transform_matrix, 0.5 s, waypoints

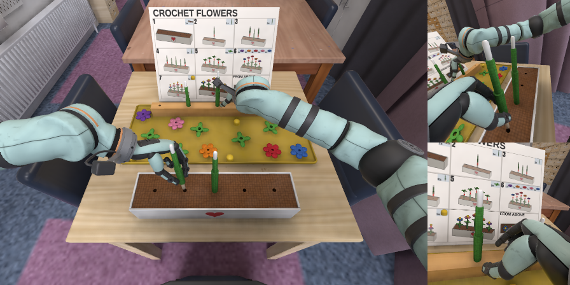R 690 -41 814, 28 50 -82, 87 -50 0, 21, tips 13 16 104, 13 63 105, 5 36 62. L 388 72 873, -41 -40 -82, -71 71 1, 4, tips 13 -28 104, 14 -51 105, 6 -38 54. Base. Head 0 40. Camera 206 1 1252, 58 0 -81, 0 -100 0
right matrix: 0.413 0.865 0.284 0.690 0.709 -0.501 0.496 -0.041 0.572 -0.003 -0.820 0.814; gripper: 0.021; thumb: 0.013 0.016 0.104; index: 0.013 0.063 0.105; middle: 0.005 0.036 0.062
left matrix: -0.575 -0.709 -0.410 0.388 -0.582 0.706 -0.404 0.072 0.575 0.007 -0.818 0.873; gripper: 0.004; thumb: 0.013 -0.028 0.104; index: 0.014 -0.051 0.105; middle: 0.006 -0.038 0.054
base: 0.000 0.000 0.000
head: -0.001 0.698

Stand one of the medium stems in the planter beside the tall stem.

right matrix: 0.412 0.865 0.284 0.704 0.709 -0.501 0.496 -0.018 0.572 -0.003 -0.820 0.801; gripper: 0.015; thumb: 0.012 0.020 0.104; index: 0.012 0.059 0.105
left matrix: -0.592 -0.702 -0.395 0.387 -0.590 0.712 -0.382 0.071 0.549 0.007 -0.836 0.855; gripper: 0.000; thumb: 0.013 -0.033 0.103; index: 0.014 -0.046 0.103; middle: 0.006 -0.037 0.055
